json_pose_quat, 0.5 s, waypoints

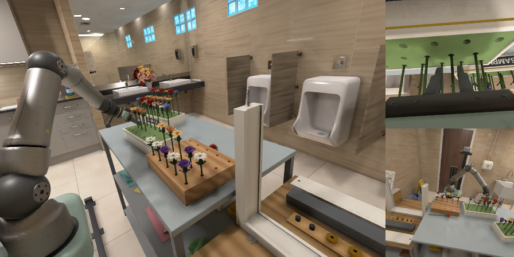R 509 467 242, 74 4 -68, -7 100 -2, 28. Base. Camera 195 -580 566, 52 78 -35, 81 -58 -10
{"arm": {"position": [0.509, 0.467, 0.242], "rotation": [0.403, -0.035, 0.915, 0.004], "gripper": 0.028}, "base": [0.000, 0.000, 0.000]}

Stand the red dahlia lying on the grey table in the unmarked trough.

{"arm": {"position": [0.451, 0.366, 0.324], "rotation": [0.319, -0.170, 0.926, -0.106]}}
